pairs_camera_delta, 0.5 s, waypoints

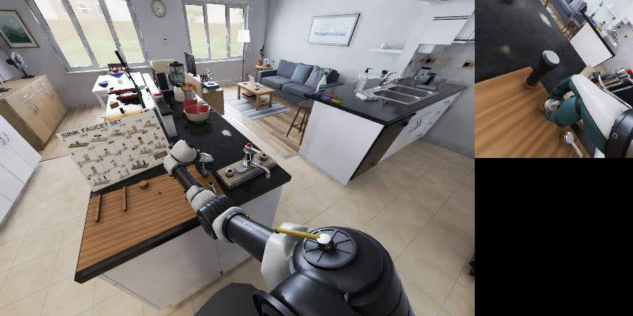R -172 65 828, 0 78 62, 55 -52 65, 21, tips 15 26 124, 24 62 125, 6 62 125, -10 40 59, -21 40 54. Base. Head -42 38. Camera 624, 0 -78 -63

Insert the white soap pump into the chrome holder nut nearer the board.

position x=+35 y=-52 z=-44 grip=-15 thumb thumb_x=+1 thumb_y=+12 thumb_z=-3 index index_x=-1 index_y=-6 index_z=-1 middle middle_x=+0 middle_y=-6 middle_z=-2 ring ring_x=-1 ring_y=+2 ring_z=-3 little little_x=+0 little_y=+1 little_z=-2 | base forward=+0 left=+0 turn_left=+0.0
